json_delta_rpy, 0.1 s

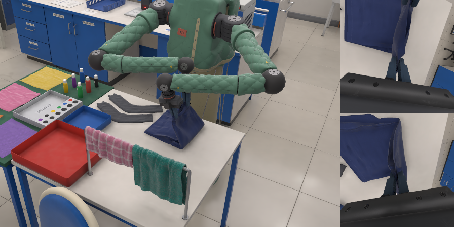R 530 196 188, 21 20 -96, -3 98 20, 8. L 663 197 189, -20 19 -96, 2 98 19, 7. Base. Camera 2047 898 1242, -73 -39 -56, -49 87 4

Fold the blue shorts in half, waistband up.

{"right": {"position": {"x": 0.8, "y": -13.1, "z": -6.4}, "rotation": {"roll": 1.0, "pitch": -0.3, "yaw": -0.2}, "grip": 0.04}, "left": {"position": {"x": -0.6, "y": -12.2, "z": -6.3}, "rotation": {"roll": 1.0, "pitch": -0.2, "yaw": 0.0}}}
